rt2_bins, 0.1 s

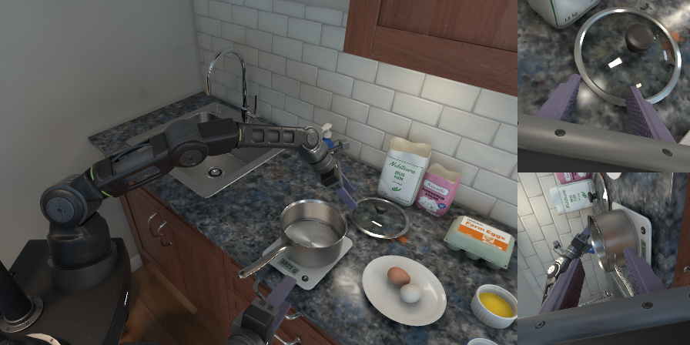R 563 -32 1062, 51 82 -28, -14 -23 -96, 52. L 807 368 964, 61 -8 -79, -13 -99 0, 60. Camera 504 -433 1687, 1 79 -61, 100 -2 -1

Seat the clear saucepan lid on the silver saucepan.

0 128 128 128 128 128 128 133 125 128 134 128 128 128 93
